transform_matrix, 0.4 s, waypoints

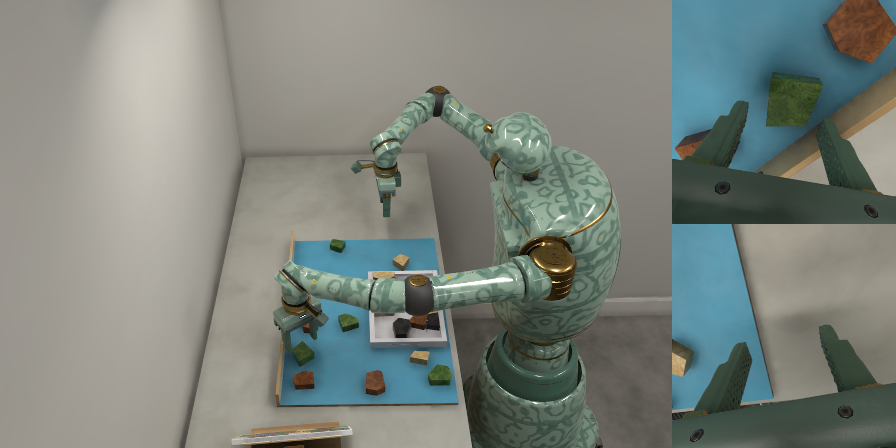R 447 -252 105, 0 0 -100, 8 -100 0, 61. L 676 240 60, -1 0 -100, 83 56 -1, 62. Base. Camera 518 1443 1379, 4 -78 -62, -100 -2 -4
right matrix: 0.997 0.081 0.002 0.447 0.081 -0.997 0.000 -0.252 0.002 0.001 -1.000 0.105; gripper: 0.061
left matrix: -0.559 0.829 -0.011 0.676 0.829 0.559 -0.004 0.240 0.003 -0.012 -1.000 0.060; gripper: 0.062
base: 0.000 0.000 0.000

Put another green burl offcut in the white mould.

right matrix: 0.997 0.074 0.002 0.447 0.074 -0.997 0.000 -0.252 0.002 0.000 -1.000 0.105
left matrix: -0.564 0.826 -0.001 0.681 0.826 0.564 0.003 0.243 0.003 0.001 -1.000 0.054
